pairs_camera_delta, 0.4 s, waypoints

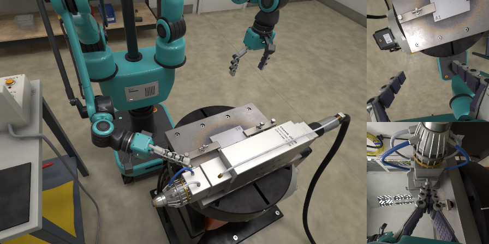R 1 120 639, 94 33 4, -19 42 89, 0. L 237 -190 793, -7 63 77, -92 25 -29, 116. Camera 642, 7 -63 -77

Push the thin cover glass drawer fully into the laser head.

R: position x=-26 y=-56 z=-22 rotation rx=+0.5 ry=-0.1 rz=-0.4 grip=+51 | L: position x=+0 y=+0 z=+0
